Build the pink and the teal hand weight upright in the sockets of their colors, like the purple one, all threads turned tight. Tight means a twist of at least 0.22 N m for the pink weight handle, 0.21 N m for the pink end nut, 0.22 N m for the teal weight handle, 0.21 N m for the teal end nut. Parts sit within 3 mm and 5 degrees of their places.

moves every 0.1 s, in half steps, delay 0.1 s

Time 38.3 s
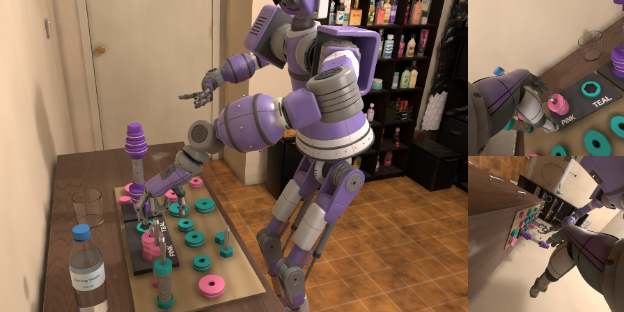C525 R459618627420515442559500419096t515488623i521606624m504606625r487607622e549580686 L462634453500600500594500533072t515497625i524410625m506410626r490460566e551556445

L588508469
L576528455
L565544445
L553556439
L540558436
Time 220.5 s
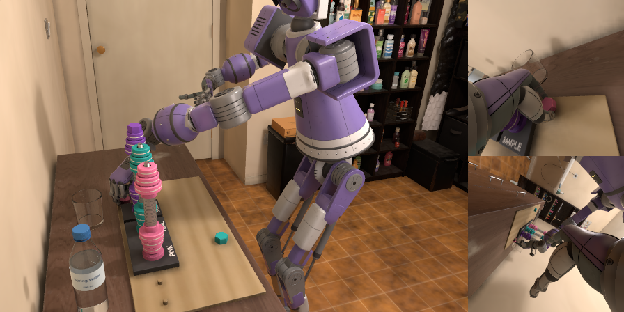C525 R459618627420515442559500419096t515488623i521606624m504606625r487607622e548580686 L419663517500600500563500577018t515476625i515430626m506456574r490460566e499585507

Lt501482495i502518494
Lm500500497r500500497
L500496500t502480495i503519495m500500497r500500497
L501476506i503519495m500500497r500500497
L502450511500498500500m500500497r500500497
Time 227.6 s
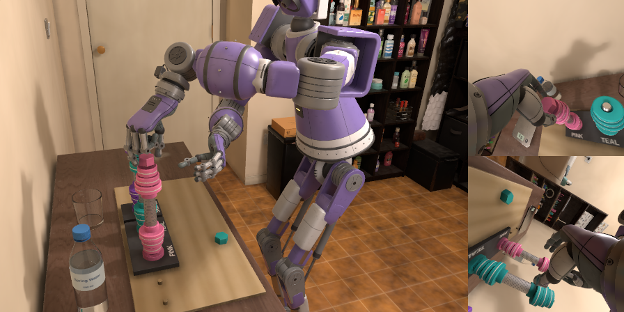C525 R473623489420515442559500419066t515506624i521587626m504587625r488588622e497621607 L453596452500600501566499575029t515484624i515423625m506456574r490460566e540551449

R469518420500484500500 L500504500499394497500e412498552
R460514430500490500500 L501502503499394497500e416482562
R453512440501494498500 L502502504499392497500e416466572
R455508453 L501496503501412498500e435466565
R462512463 L500498500500452500500
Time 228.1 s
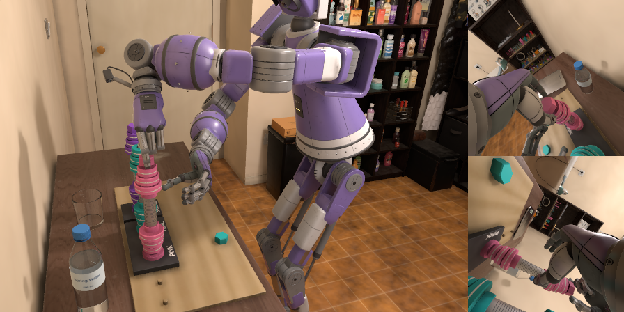C525 R466627466430514430570500429066t515506624i521587626m504587625r488588622e488610588 L452596452500600500473500596029t515484624i515423625m506456574r490460566e518547463

R471506468t500504500i500497500m500496500r500496500
R474506473500500500500t500510500i500491500m500490500r500490500 L503502499
R473506475t500502500i500499500m500499500r500494500
R475506476t500507500i500497500m500499500r500495500
R483504482t500502500i500496500m500496500r500497500
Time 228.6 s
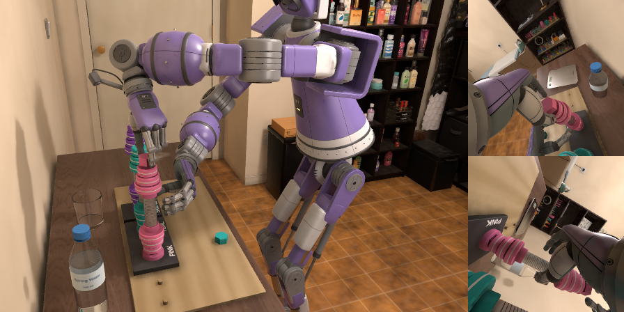C525 R456629455430515430571500429054t515513625i521582626m504581625r488581622e488603576 L453596452500600500445500584029t515484624i515423625m506456574r490460566e513545468

Rt500504500i500496500m500495500r500496500
R498500499t500503500i500495500m500495500
Rt500506499m500499499r500499500
Rt499500500i500498500m500499500
Rt500499500m500499500
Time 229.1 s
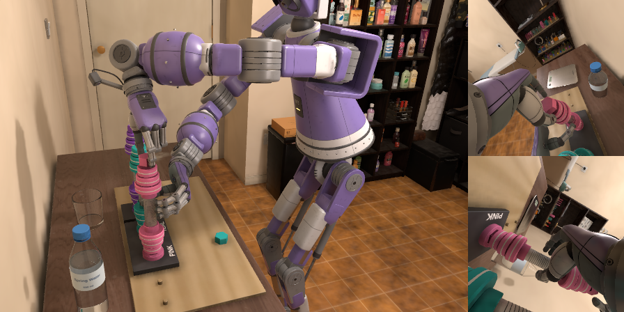C525 R454630453430515430571500429044t515518624i521577626m504577625r488577622e489600572 L453596452500600500445500584029t515484624i515423625m506456574r490460566e513545468

hold
Rt500504500i500494500m500496500r500495500 L500500500500498500500
Rt500510500m500495500 L500500500500492500500e492494509
R498502499t500505500i500494500m500495500r500495500 L499500502500488500500e489492512
Rt500504500i500495500m500495500r500495500
Rt500503500m500495500r500495500
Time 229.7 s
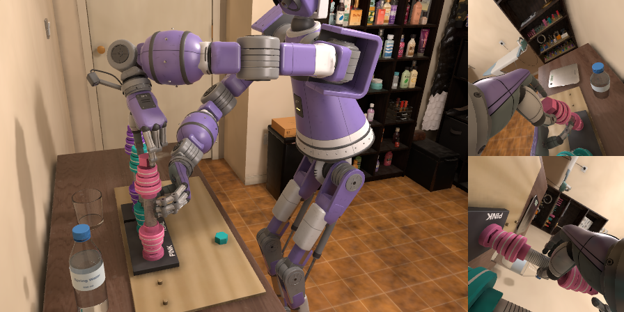C525 R454630453430515430571500429034t515523624i521571626m504573625r488573622e489600572 L453596452500600500442500581029t515484624i515423625m506456574r490460566e512544469

Rm500499500 L501498498
Rt501509498i500494498m500498499 Lt500495500i500504500
Rt501513497i500492498m500498499r500495500 Lt500490500i500510500
Lt500488500i500512500
Rr500497499 Lt500489500i500512500
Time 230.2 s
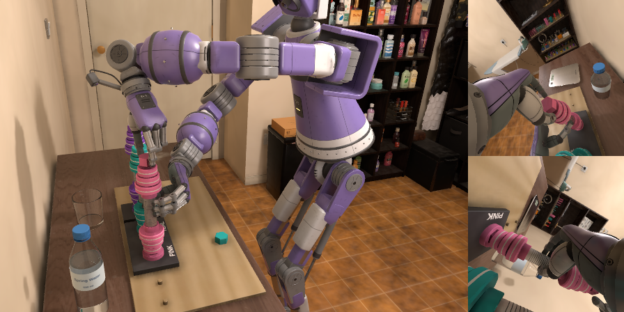C525 R454630453430515430571500429025t515527624i521566625m504568625r488567622e489600572 L452596452500600500440500580026t515481624i515425625m506456574r490460566e512544469

Rr500497499 Lt500500499i500502499
Rt500509498i500495499 Lt500495498i501508497m500500498r500500499
Rt500508498i500496499r500498499 Lt501488497i502513496m500500497r500500497
Rt500506498i500497499m500501500 Lt501485496i502515496m500500497
Rt500505499r500499500 L500498500500506500500t501485496i502515496m500500497r500500497
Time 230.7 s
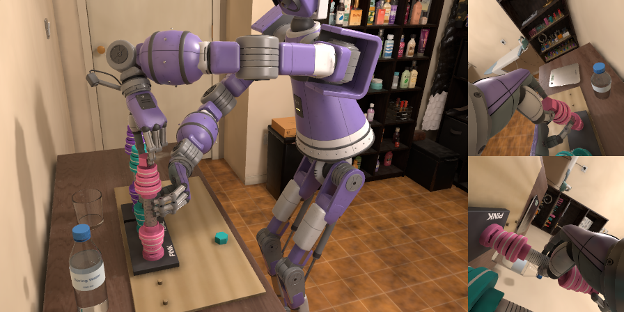C525 R454630453430515430571500429024t515527624i521565625m504567625r487566622e489600572 L453596452500600500440500580016t515475624i515432625m506456573r490460565e512544469

Ri500498499 L500498500500520500500t501485496m500500497r500500497e512486489
Rt501508498i500496499m500499500 L500500500500542500500i502516496m500500497e527474477
R502500501t501511497i499494498r500497499 L500500500500574500500m500500497r500500497
Rt501512497m500498500 L500500500500598500500
Ri500493498m500498499 L500500500502606501500m500500497r500499497
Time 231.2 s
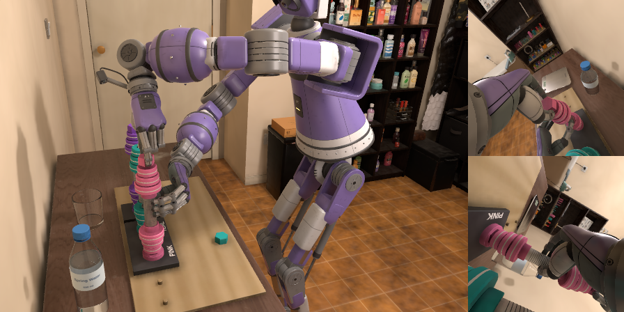C525 R454630453430515430571500429024t515527624i521566625m504567625r487566622e489600572 L452596452500600500469500595015t516474624i515432625m506456568r490460560e519540464

L500500500502604501500
Ri500493499 L502500501500606500500m500500497r500499498
Rm500499500 L502500501500608500500e584510457
L500500500503606499500
Rt501510498i500495499r501498499 L499500502503602499500t500485496m500499499r500499499
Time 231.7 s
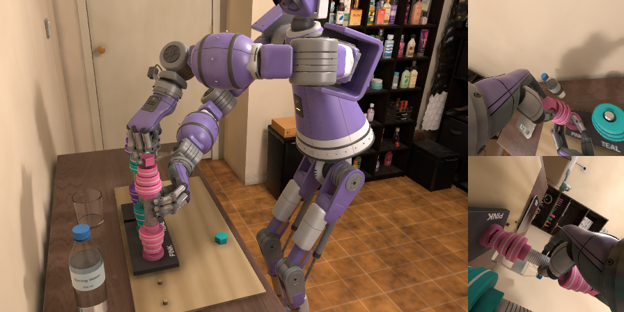C525 R454630453430515430571500429024t515527624i521565625m504567624r487566622e489600572 L453596452500600499564500577015t516474624i515432625m506456564r490459557e541541449

Rt500508498i500496499 L500500500502596501500
Rt500507499i500497499m500500501 L500500500502590501500
Rt500505499m500501500r500499500 L500500500502586501500
Rt500504499i500498499 L498500499500588500500
L498500499500588500500
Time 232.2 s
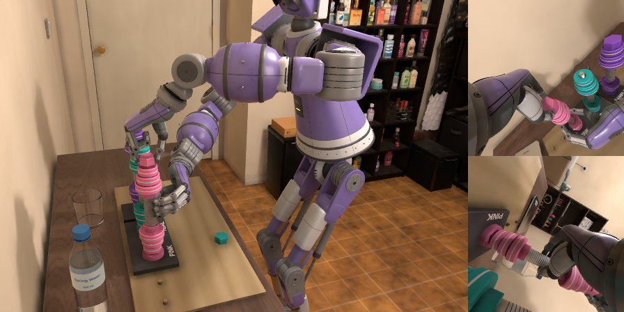C525 R454630453430515430571500429025t515526624i521565625m504567625r488566622e489600572 L453596452500600500600500499016t515474624i515432625m506455563r490458556e551547445

Rt500505499 L500500500500594500500
Rt501508498i500496499m500499500 L500500500500600500500
Rt501513497i500493499m500498500r500498499 L499500502500598500500
L499500502499586502500t500489497i502512497r500499500
Rm500498499 L501500503500548500500t500496499i501504499r500499500
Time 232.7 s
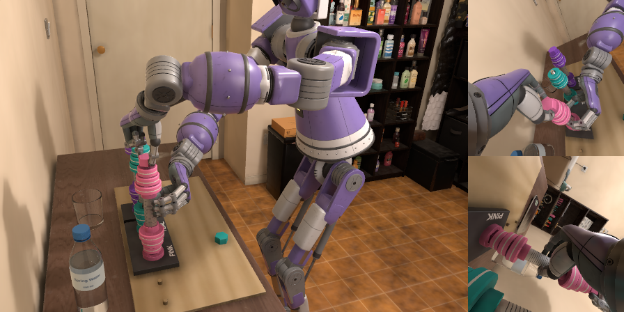C525 R454630453430515430571500429024t515527624i521565625m504567625r488566622e489600572 L452596452500600500563500423016t515474624i515433625m506455563r490458556e535553451

Rt501510498i499494498 L502498501498504499500t500501500i500499500r500501500
Rt500507499i499496499m500499500r500499500 L503498499498466499500i500498500r500501500
Rt500505499i500497499m500500501 L501500498500440500500t500501500i500498500
Rt500504499i500498499 L501502498500418500500t500502500i500498500
Rt500503500m500501500 L502500501500406500500t500505500i500494500m500501502r500500502e580484467
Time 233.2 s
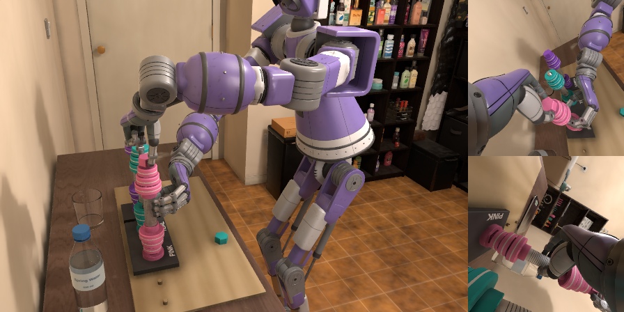C525 R454630453430515430571500429024t515527624i521565625m504567625r487566622e489600572 L452596452500600500561500421019t515476624i515431625m506455563r490458556e536553450

Rt500502500i500499500 L502498501500404500500t500508500i500492500m500501505r500501505
Ri500498500 L502500501500408500500t501507500m500502507r500501505
L499500502502410501500t500503500i500498500m500501507r500501506
Rt500502499 L499500502502412501500m500500506r500501505
L500500500500410500500t500499500
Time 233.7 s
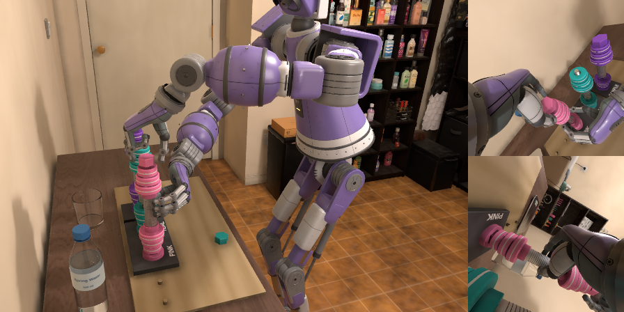C525 R454630453430515430571500429026t515526625i521566626m504568625r487566622e489600572 L453596452501600500600499501030t515485624i515422625m506457570r490459562e551549445

Ri500499499 L498500499498402499500r500500502
Rt500504499i500498499 L497498501498394499500m500500501
Rt501509498i500496499m500498499 L498500499500390500500r500500501
Rt501513497i500493499m500497499 L498502499500388500500
Rt501515496i500492498m500497499r500498499 L500502500498386499500e409488550
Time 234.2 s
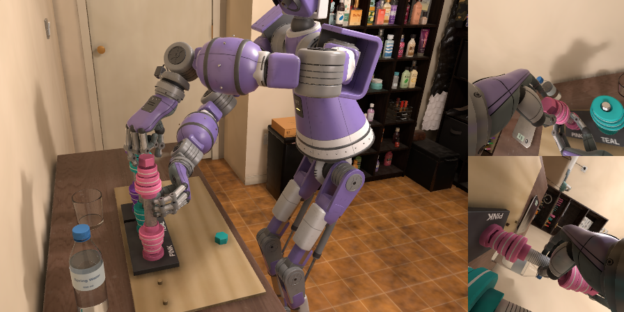C525 R454630453430515430571500429026t515526624i521566625m504568625r487566622e489600572 L452596452500600501567499574030t515484624i515423625m506457574r490460566e540546449

Rt501513497 L500500500497386498500t500499500i500502500
Rt501511498i499494498 L500498500499386497500t500493500i500508500e410492567
Rt501510498m500499500r500499500 L501502503502390497500t500488500i500512500e416482576
Rt501508498i499495499 L501500503499438497500t500489500i500513500
Rt501506498i500496499 L501498503498500499500t500490500i500506500
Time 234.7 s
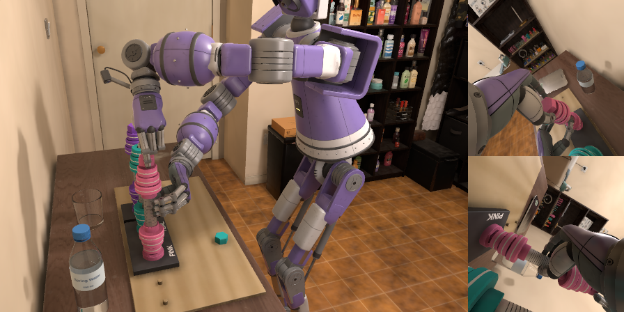C525 R454630453430515430571500429024t515527624i521565625m504566624r487566621e489600572 L452596452499600501469499595023t515480624i515427626m506457574r490460566e517543465

Rt500505499i500497499m500499500 L503500499500552500500t500498499i501506498e538484468
Rt500504499m500499500 L501500498500586500500t500493498i502512497m500500498r500500498
Rt501507499i500496499 L502502501500602500500t501487496i503517495m500500497r500500497
Rt501508498 L501500503502602501500t501485496m500500497r500500497
Rt501509498 L500500500503604499500t500484496i502518495m500500497r500500497
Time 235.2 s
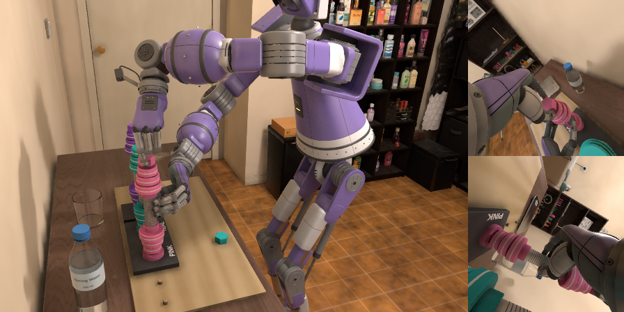C525 R454630453430515430571500429024t515526624i521565625m504566625r487566622e489601572 L452596452500600499506501600016t516475624i515433626m507457572r490460564e527540457

Rt501508498 L500500500502602501500i502518495m500500497r500500497
L500500500502604501500m500500497r500500497e577516464
Rt500507499 L502500501502604501500m500500497r500500497
L500500500502600501500
L500500500502590501500m500500497r500499497
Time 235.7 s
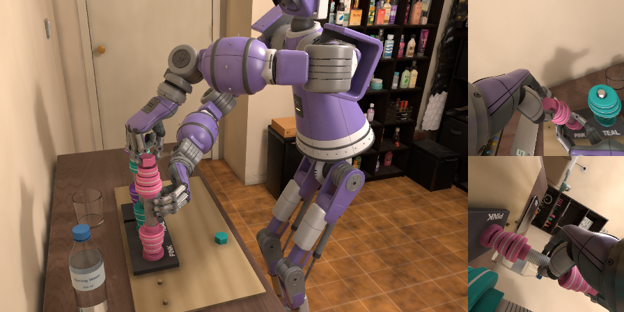C525 R454630453430515430571500429024t515527624i521565625m504566625r487566622e489601572 L453596452501600500586500551015t515474624i515433626m507456568r490460560e547544447

L500500500502586501500
Rt501505499i500497500 L498498499502586501500m500500497e490512501
L499498497500586500500m500499498r500499499
Rt500504500i500498500m500500499 L498498499500594500500
Rt500503500 L500498500500600500500
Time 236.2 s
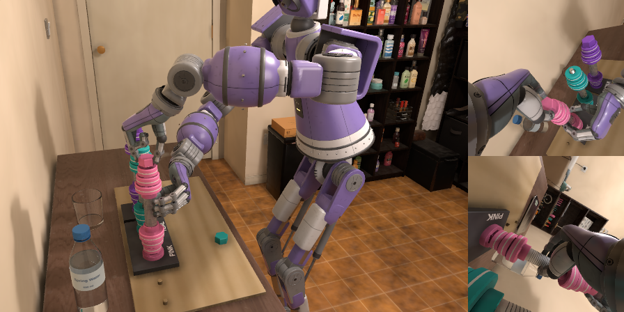C525 R454630453430515430571500429024t515527624i521565626m504567625r487566622e489601572 L452596452501600500596499471015t515475624i515433626m507456564r490459557e548549446

Rt500502499 L500500500500598500500
Ri500499499m500501500 L500500500500594500500
Rt500501499m500501501 L499498502500564500500
Rt500503500i500498500m500500501 L499498502500528500500
Rt501508499i500496499m500498500 L501498498
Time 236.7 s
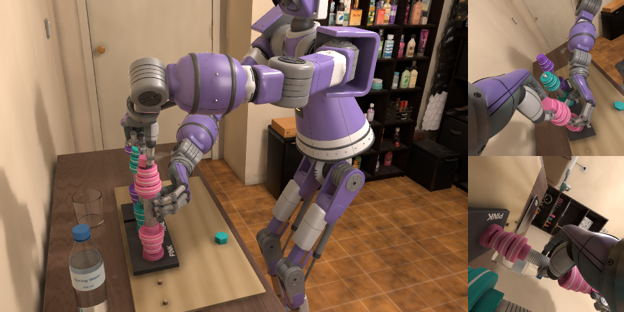C525 R454630453430515430571500429026t515526624i521566625m504567624r487566622e489601572 L452596452500600500548500412016t515475624i515433626m507455563r490458556e527553456

Rt501514497i500493498m500497499
Rt501512497r500498499
Rt501508498i499495499m500499500
Rt500506499i499496499
Rt500505499i500497499m501500500r501499500 L500496500
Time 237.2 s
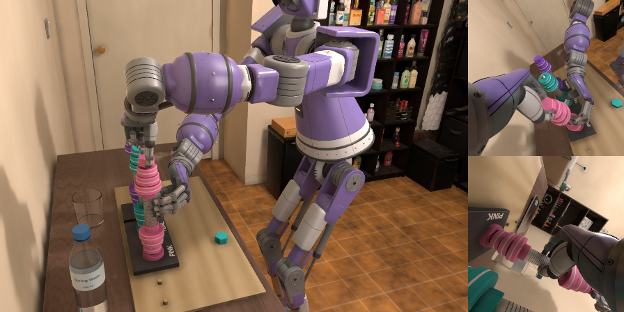C525 R454630453430515430571500429024t515527624i521565625m504567625r487566621e489601572 L452596452500600500542500409016t515475624i515433626m507455563r490458556e526553456

Rt500504500m500500499r501500500
Rt500503500i500498500m500501500
hold
Rt501502499
Ri500498499 L500496500500498500500t501489497i502511497r500499500
Rt500501499 L500496500500492500500t500498500i500503500r500499500
Rt500502499r499500500 L500496500500484500500t500501500i500499500r500501500
Rt500506499i500497500m500499500 L501498498500466500500t500501500i500499500r500501500
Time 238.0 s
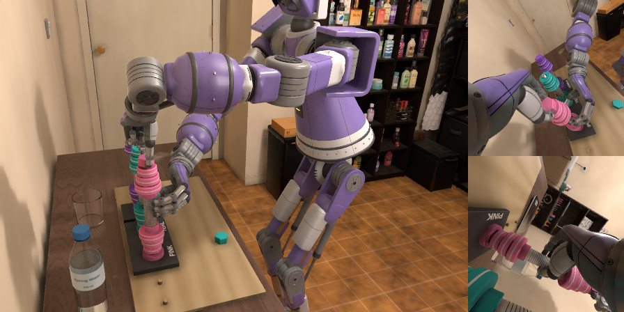C525 R454630453430515430571500429026t515526624i521566625m504568625r488566622e489601572 L452596452501600500545500411017t515476624i515433626m507455563r490457556e527553456

Rt501511498i500494499m500498499r500499500 L503500499500446500500t500502500i500498500
Rt501515497i499491498m500496499r500498499 L503502499500420500500t500502500i500498500
Rt501512497i499492498m500497499 L502502501499404502500t500506500i500492500m500501503r500501502e589484463
Rt501510498i500493498m500498500 L502500501499402502500t500507500i500490499m500500506r500501505
Rt501507499i500495499m500499500r500499500 L502500501502408501500m500501507r500501507
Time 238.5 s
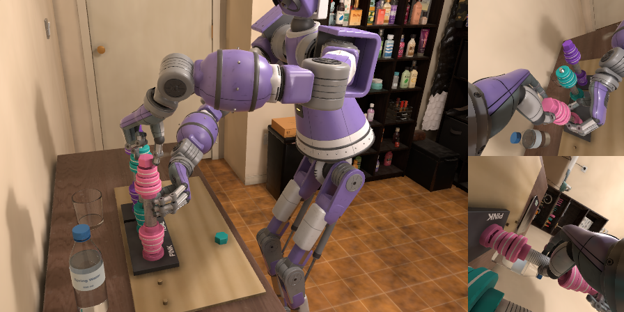C525 R454630453430515430571500429023t515528624i521565625m504566625r487566621e489601572 L453596452501600499591499458025t515481625i515426626m507456565r490459557e544551447

Rt501505499i500496499 L499502502502410501500t500502500i500498500m500500506r500501506
Rt501504499i500497499m500501500r501500500 L499502502502410501500i500501500m499500505r500500505
Rt500503499i500498499 L500500500500408500500
L498500499500398500500m500500502
Rt500502500i500498500 L497500498500392500500i500501500
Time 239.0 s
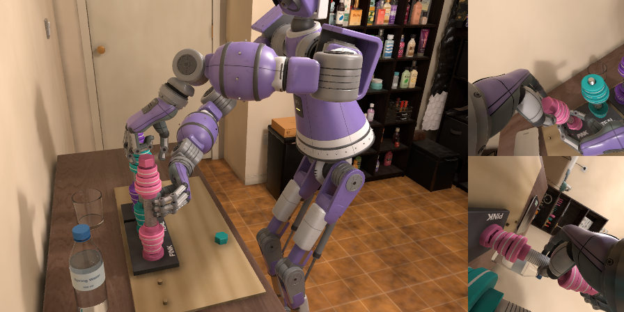C525 R454630453430515430571500429025t515526624i521566625m504567625r488566621e489600572 L453596452501600500591499542030t515484625i515422625m506456573r490460566e550547446

Rt501505499i500497500m500499500r499500500 L498498499498390499500
Rt501508498i500495499 L498498499498388499500
Rt501507499 L500500500498388499500e409488550
Rt500505499i499496499 L500502500499386497500t500496500i500504500
Rt500504500 L500500500499386497500t500491500i500509500e410494567
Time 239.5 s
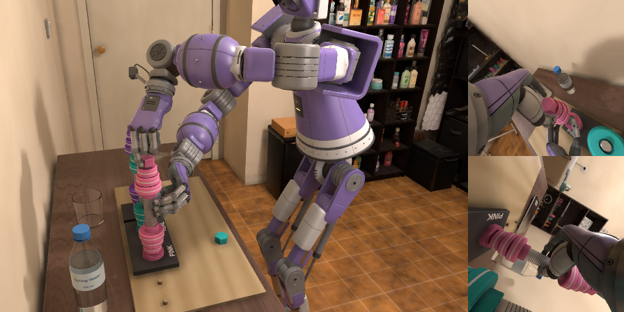C525 R454630453430515430571500429024t515527624i521565626m504567625r487567621e489600572 L452596452499600500522500598030t515484625i515423625m506456574r490459566e531544454

Rt500503500i500498500 L501504503499402497500t500488500i500512500e424484567
L501498503498454499500t501488500i501512500e465474539
Rt501502499 L502498501500516500500t500498500i500502500
L501500498501564498500t501496498i501507498m500500499r500500499
L501502498501590498500t500490496i502513495m500500497r500500497
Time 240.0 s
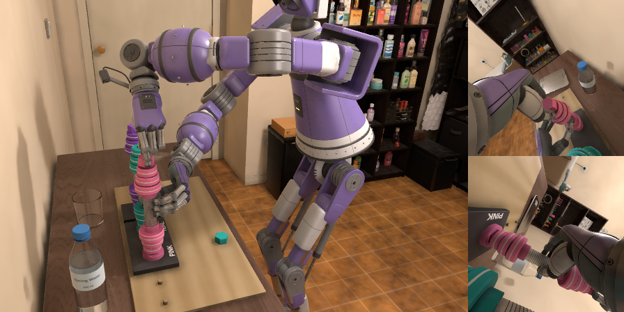C525 R454630453430515430571500429025t516526625i521566626m504567625r487567621e489600572 L452596452500600500473500596017t515475625i515431626m507456574r490459566e518541464

Rt500502500 L500500500502598501500t500486496i502516495
Ri500499499 L501498503502600501500i502514496m500500497r500500497
L501498503502600501500t500484496i502515496m500500497r500500497e580508455
Rm500501500 L500498500502600501500m500500497
L500498500502600501500i503516496m500500497r500500497
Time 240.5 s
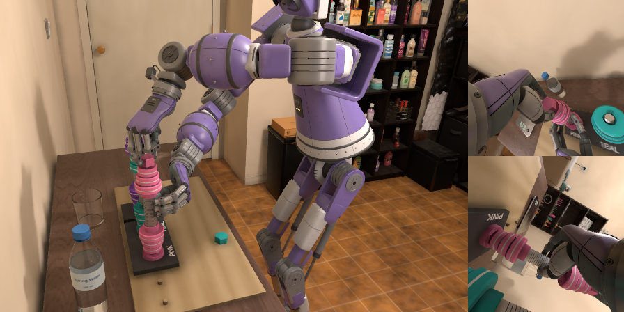C525 R454630453430515430571500429026t515526625i521566625m504567625r487567621e489600572 L452596452501600500560500580016t515474624i515432625m507456569r490459561e538541451

L500498500502602501500e559518477
Rt500503499i500498500 L500498500502594501500m500500497r500499497
Rt500505499m500499500 L500498500502590501500
Rt501505499i500497500 L500498500500588500500m500500497r500499498
L498498499499588502500
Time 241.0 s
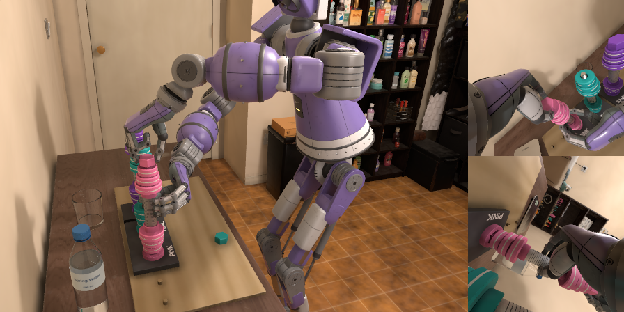C525 R454630453430515430571500429025t515526624i521566626m504567625r487567621e489601573 L453596452501600500600499503015t515474624i515432625m507456565r490458557e551546445

L500498500500586500500
Rt500503500 L500498500500590500500m500499499r500499499
Rt500502500i499498499 L499498502502596501500
L499498502502594501500
L500498500500582500500t501489498i501512497
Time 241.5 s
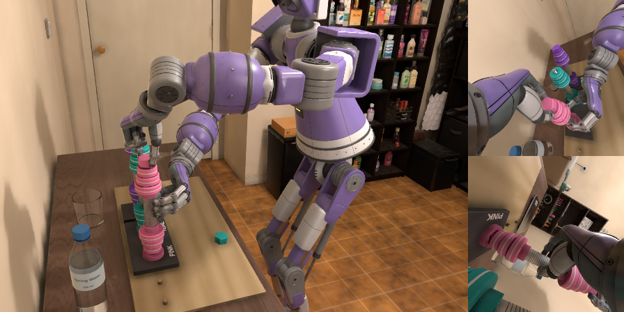C525 R454630453430515430571500429025t515526625i521565626m504567625r487567621e489601572 L452596452500600500575500433016t515475624i516432625m507455563r490457556e539552449

L502498501498546499500t500496499i500504499
L501498503498504499500t500501500i500499500
Ri500499500 L503498499498468499500i501498500
L501498498498444499500t500501500i501498500
L501500498498422499500t500502500i500497500e583488462
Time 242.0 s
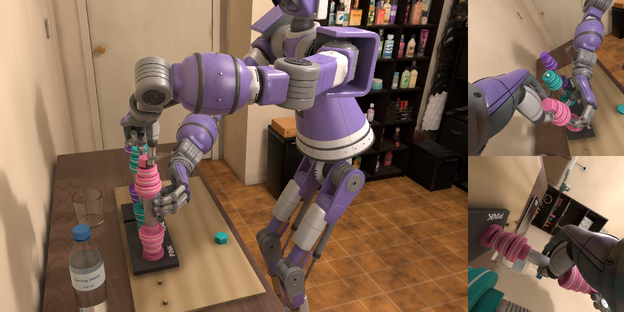C525 R454630453430515430571500429026t515526625i521566626m504567625r487567621e489601572 L452596452501600500559500419019t515477624i516431625m507455563r490457556e531553453

L500500500499408502500t500506500i500494500m500501502r500501502
L502500501501406503500t500507500i499493500m500501506r500501505
L502502501502412501500t500505500m500502507r500503506
L500500500500414500500m500501507r500502506e528476494
L499500502500410500500m499500505r500501505
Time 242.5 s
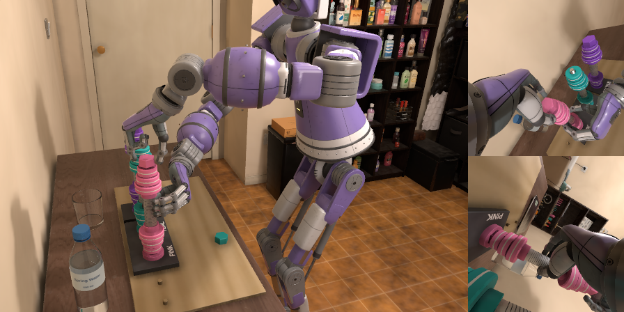C525 R454630453430515430571500429026t515526625i521566626m504567625r487567621e489600572 L453596452500600500599499488029t515483624i515423625m507457569r490460561e549550446

L499500502500410500500
L500502500500404500500m500499502r500500502e470496509
L498500499500394500500
L498500499500388500500
L498498499498386499500
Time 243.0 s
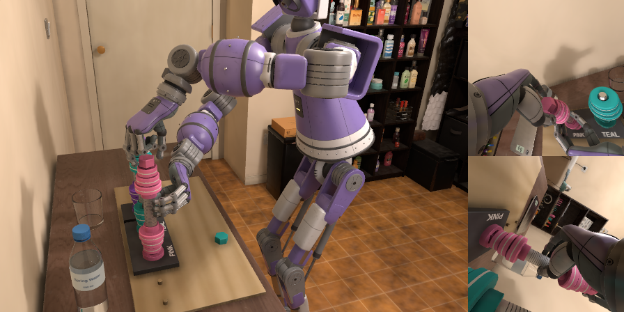C525 R454630453430515430571500429026t515526625i521566626m504567625r487567621e489600572 L453596452501600501578499563030t515484624i515423625m506456574r490460566e545546447

L498500499498386499500e409482550
L498500499498390499500t500499500i500501500
L500498500498388499500t500493500i500507500e412496564
L502504501499390497500t500488500i500512500e413492572
L501500503499432497500t500488500i500512500e448480552
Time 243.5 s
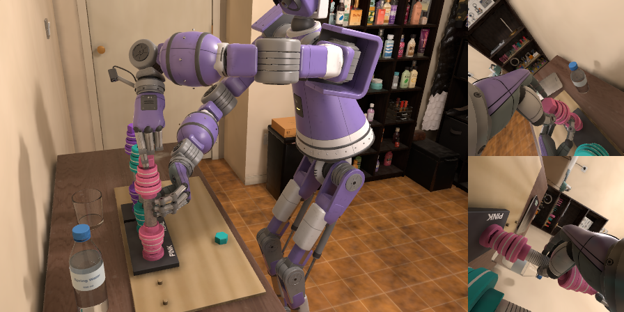C525 R454630453430515430571500429026t515526625i521566626m504567625r487567621e490600572 L452596452500600500474500596024t515480624i515427626m506456574r490460566e522544460

L501498503500494500500t500489500i500508500
L503498499500546500500t501498499i501505498
L501500498501582498500t501493497i502512496m500500498r500499498e560482453
L500502500503598499500t501487496i503517495m500500497r500500497
L501500503502602501500m500500497r500500497
